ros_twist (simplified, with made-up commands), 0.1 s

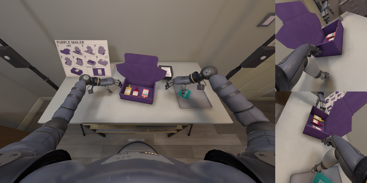R 499 -257 398, -7 5 -100, 46 89 2, 96, tips 15 -10 124, 21 104 125, 4 104 125, -13 105 122, -27 101 104. L 561 172 333, 4 -38 -92, -31 88 -37, 77, tips 15 -1 125, 21 -93 125, 4 -93 125, -12 -94 121, -28 -95 107. Base. Head 0 54. Camera 123 0 918, 58 0 -81, 0 -100 0

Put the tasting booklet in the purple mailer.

right_twist: {linear: {x: 0.049, y: -0.178, z: -0.039}, angular: {x: -0.07, y: -0.01, z: -0.25}}
right_gripper: {position: 0.096}
right_thumb: {thumb_x: 0.000, thumb_y: 0.000, thumb_z: 0.000}
right_index: {index_x: 0.000, index_y: 0.000, index_z: 0.000}
right_middle: {middle_x: 0.000, middle_y: 0.000, middle_z: 0.000}
right_ring: {ring_x: 0.000, ring_y: 0.000, ring_z: 0.000}
right_little: {little_x: 0.000, little_y: 0.000, little_z: 0.000}
left_twist: {linear: {x: 0.000, y: 0.000, z: 0.000}, angular: {x: 0.00, y: 0.00, z: 0.00}}
left_gripper: {position: 0.078}
left_thumb: {thumb_x: 0.000, thumb_y: 0.000, thumb_z: 0.000}
left_index: {index_x: 0.000, index_y: 0.000, index_z: 0.000}
left_middle: {middle_x: 0.000, middle_y: 0.000, middle_z: 0.000}
left_ring: {ring_x: 0.000, ring_y: 0.000, ring_z: 0.000}
left_little: {little_x: 0.000, little_y: 0.000, little_z: 0.000}
cmd_vel: {linear: {x: 0.000, y: 0.000}, angular: {z: 0.00}}
head: {pan: 0.00, tilt: 0.00}
